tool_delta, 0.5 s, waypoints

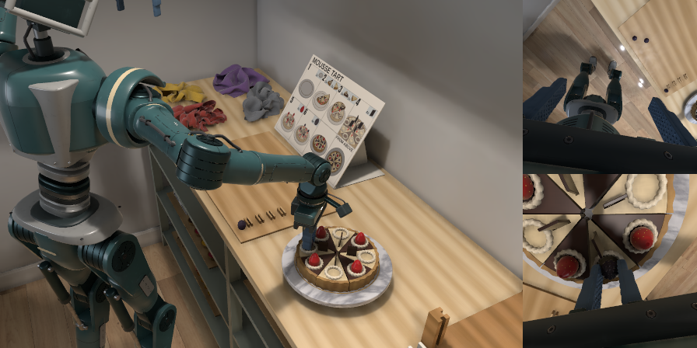R 114 832 919, 0 100 -1, -39 -1 -92, 21. L -333 408 1381, 0 100 0, 90 0 -43, 110. Base. Camera 928, 0 57 82, 100 0 0

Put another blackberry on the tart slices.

R500500503500500500511
